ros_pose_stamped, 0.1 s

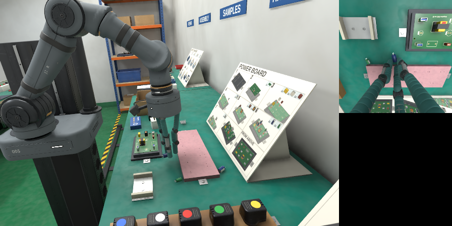R 212 477 43, 0 5 -100, -74 -68 -4, 16. Base. Camera 775 440 396, -93 7 -36, 10 99 -7
pose: {position: {x: 0.2117, y: 0.4766, z: 0.0435}, orientation: {x: -0.915, y: 0.402, z: 0.011, w: 0.024}}
gripper: {position: 0.0161}
base: {forward: 0.0000, left: 0.0000, turn_left: 0.000}

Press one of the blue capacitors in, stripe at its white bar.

pose: {position: {x: 0.2090, y: 0.5273, z: 0.0482}, orientation: {x: -0.897, y: 0.433, z: 0.039, w: 0.077}}
gripper: {position: 0.0137}
base: {forward: -0.0001, left: 0.0000, turn_left: 0.000}
